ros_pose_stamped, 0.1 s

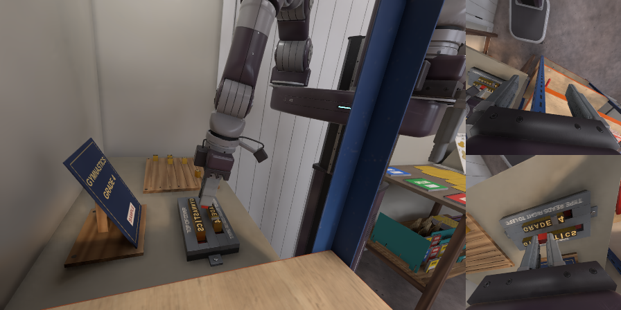R 444 -53 926, 12 -14 -98, 43 90 -8, 17. L 269 209 1111, 0 0 -100, 0 100 0, 94. Base. Camera 672 307 1166, -60 -74 -30, -79 60 11
right_pose: {position: {x: 0.4444, y: -0.0528, z: 0.9257}, orientation: {x: 0.218, y: 0.972, z: -0.057, w: 0.073}}
right_gripper: {position: 0.0169}
left_pose: {position: {x: 0.2693, y: 0.2087, z: 1.1107}, orientation: {x: 0.000, y: 1.000, z: 0.000, w: 0.001}}
left_gripper: {position: 0.0940}
base: {forward: 0.0000, left: 0.0000, turn_left: 0.000}

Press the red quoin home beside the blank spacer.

right_pose: {position: {x: 0.4341, y: -0.0650, z: 0.9270}, orientation: {x: 0.236, y: 0.955, z: -0.100, w: 0.147}}
right_gripper: {position: 0.0089}
left_pose: {position: {x: 0.2689, y: 0.2089, z: 1.1108}, orientation: {x: 0.000, y: 1.000, z: 0.001, w: 0.002}}
